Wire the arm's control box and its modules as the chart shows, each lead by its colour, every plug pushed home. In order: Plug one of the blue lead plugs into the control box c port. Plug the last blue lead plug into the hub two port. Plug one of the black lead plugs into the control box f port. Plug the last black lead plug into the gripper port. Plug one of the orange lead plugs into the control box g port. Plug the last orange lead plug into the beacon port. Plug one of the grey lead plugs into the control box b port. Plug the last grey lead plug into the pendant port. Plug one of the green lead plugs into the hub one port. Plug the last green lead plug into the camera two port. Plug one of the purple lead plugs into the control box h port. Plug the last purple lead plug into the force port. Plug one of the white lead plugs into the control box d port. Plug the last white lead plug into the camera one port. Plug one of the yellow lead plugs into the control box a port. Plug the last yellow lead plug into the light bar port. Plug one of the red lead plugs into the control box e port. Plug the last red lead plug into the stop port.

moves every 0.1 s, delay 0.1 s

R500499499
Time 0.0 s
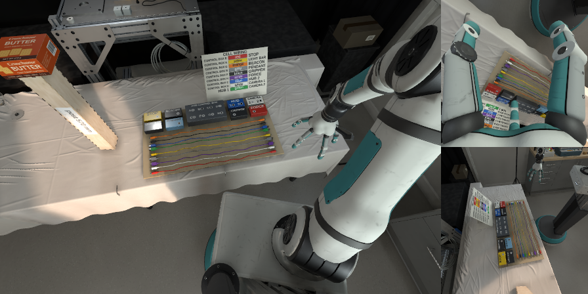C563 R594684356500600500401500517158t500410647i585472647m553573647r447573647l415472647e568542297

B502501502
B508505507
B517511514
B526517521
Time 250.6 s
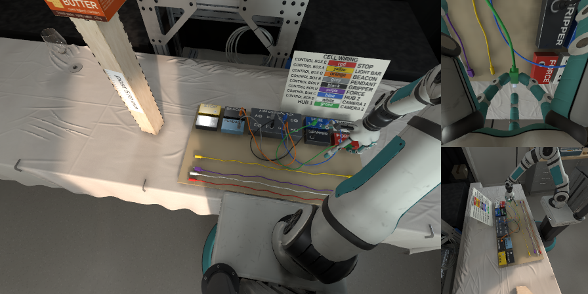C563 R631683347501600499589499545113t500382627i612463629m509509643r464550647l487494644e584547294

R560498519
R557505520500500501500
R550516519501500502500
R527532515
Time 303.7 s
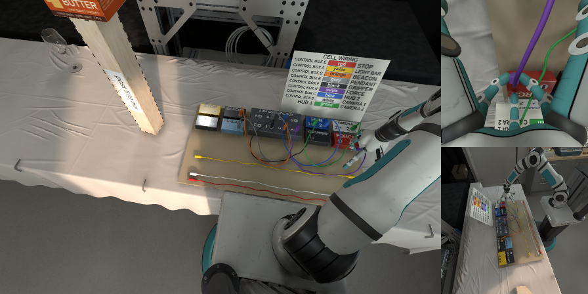C563 R653703352501600509456492589113t500382627i612463629m509510644r464550647l487494644e601565301

R501493509
R501494509
R501495508
R501496506
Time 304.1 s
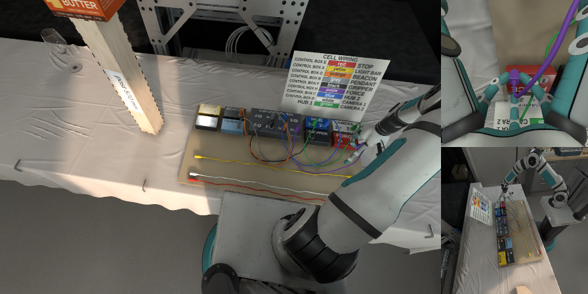C563 R653701355500600505455496589113t500382627i612463629m510509643r464550647l488493644e601566303

hold
R500498500
R499497497
R498488496
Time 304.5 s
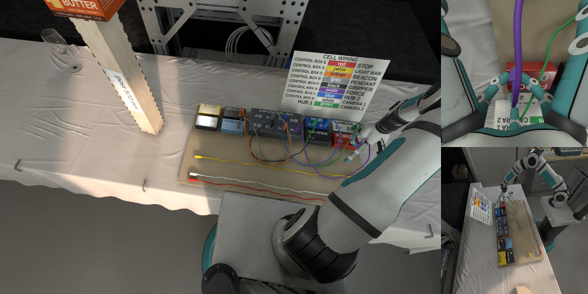C563 R653700356500600505456496589113t500382627i612463629m510509643r464550647l488493644e600566303

R496468498
R490454503
R477452511499500500500
R467470516
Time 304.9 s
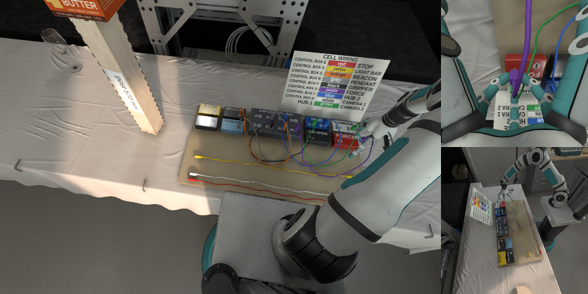C562 R649685358500600505456496590113t500382627i612463629m509510643r464550647l488493644e593556300

R468506516499500500500
R475532511
R486532507499500501500
R493518503
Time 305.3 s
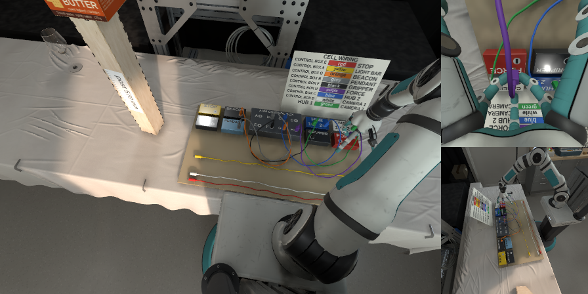C563 R638692363500600503456497590113t500382627i612463629m509510643r464550647l488493644e591559304

R497507500
hold
R500499499
hold
hold
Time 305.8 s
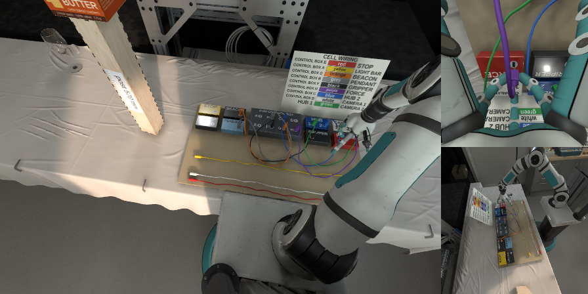C563 R638694364500600503456497590113t500382627i612463629m509510643r464550647l488493644e591560306

hold
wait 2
R500508499500498497500
R500515498500497495500
R500514499
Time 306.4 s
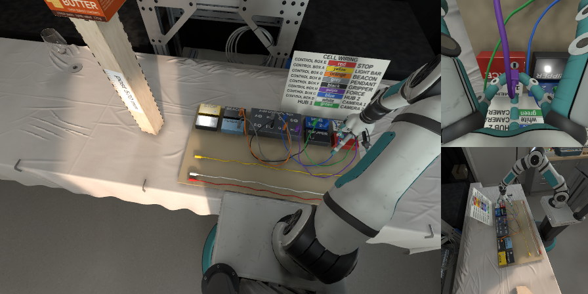C563 R638696363503600503454498589113t500382627i612463629m509510643r464550647l488493644e591560306

R500507500
R500503501500500499500
R500502501
R499502500
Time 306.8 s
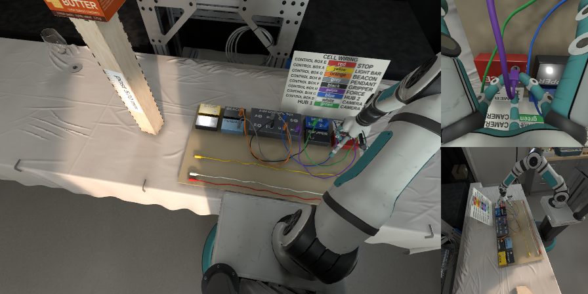C563 R638700364505600503453500588113t500382627i612463629m509510643r464550647l488493644e592562308

R499503499
hold
hold
hold
Rm491491493r501498499l511506494
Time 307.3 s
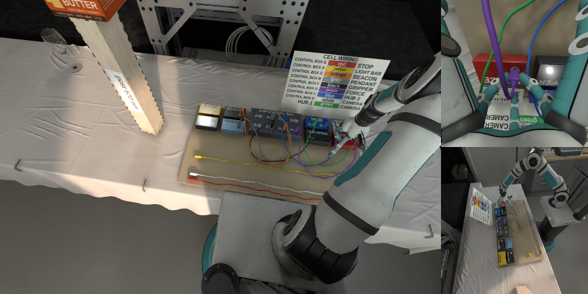C563 R638701364505600503453500588113t500382627i612463629m509509643r464550647l488493644e592563308

Rm491491492l512507492
hold
hold
hold
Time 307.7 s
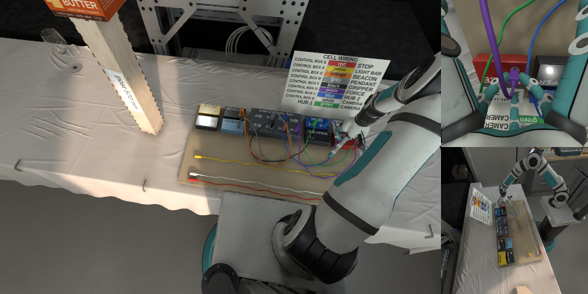C563 R638701364505600503453500588111t500382627i612463629m509509643r465548647l488493644e592563308

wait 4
R500503500
R499506500
R499508499
R499509499
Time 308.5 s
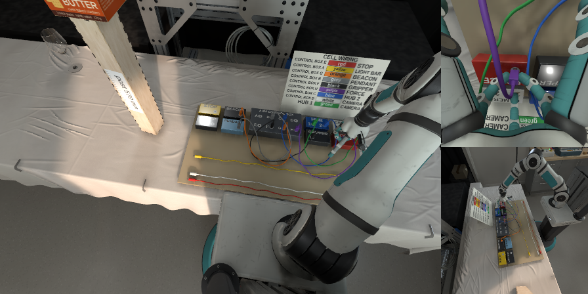C562 R638702364505600503453499589111t500382627i612463629m510508642r465548647l489493643e592564309

R499509498
R499507499
hold
R499505499
